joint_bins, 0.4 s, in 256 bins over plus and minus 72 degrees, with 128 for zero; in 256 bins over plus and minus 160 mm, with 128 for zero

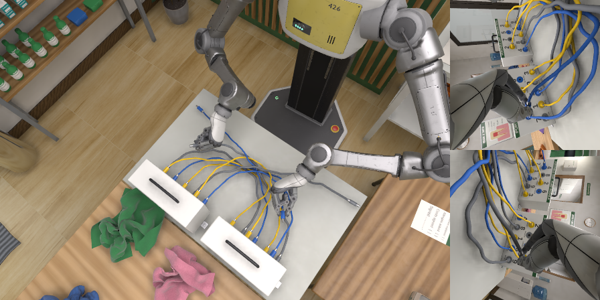R joints 16 29 -50 118 -26 -74 -3, 586 -180 128, 59 -59 -55, 70 71 -1, 1, tips 16 38 134, 17 62 136, 7 49 68, -12 46 60. L joints 39 55 -76 116 -18 -57 25, 631 205 129, 71 43 -55, -51 86 1, 1, tips 16 -38 134, 17 -62 136, 7 -49 68, -11 -46 60. Torso joints 794. Base. Camera 852 227 1252, -25 -26 -93, -56 83 -8

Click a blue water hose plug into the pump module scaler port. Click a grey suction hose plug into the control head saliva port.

136 140 128 125 151 155 118 0 129 127 129 128 128 128 128 128 128 128 128 128 136 128 126 119 134 158 121 0 128 128 128 128 128 128 128 128 128 128 128 128 128 128 128 128
